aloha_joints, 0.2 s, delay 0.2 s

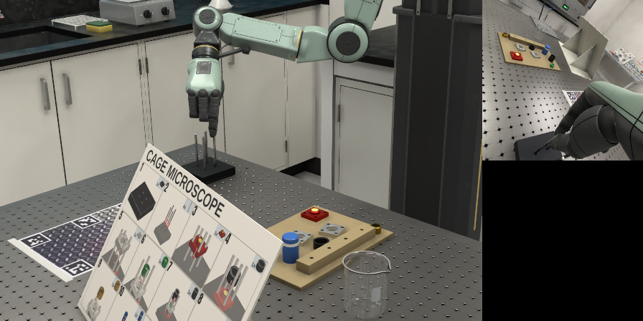R joints 50 12 91 42 -101 -83, 468 -245 120, 5 4 -100, 74 67 7, 0, tips 20 47 150, 22 66 151, 8 54 76, -13 52 68. Torso joints 767. Camera 1519 1018 660, -63 -69 -36, -73 68 -3
[0.867, 0.204, 1.596, 0.729, -1.762, -1.451, 0.00, 0.020, 0.047, 0.150, 0.022, 0.066, 0.151, 0.008, 0.054, 0.076, -0.013, 0.052, 0.068, 0.767]

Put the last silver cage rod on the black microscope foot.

[0.866, 0.204, 1.581, 0.726, -1.749, -1.461, 0.00, 0.022, 0.057, 0.147, 0.023, 0.056, 0.148, 0.008, 0.054, 0.076, -0.013, 0.052, 0.068, 0.767]
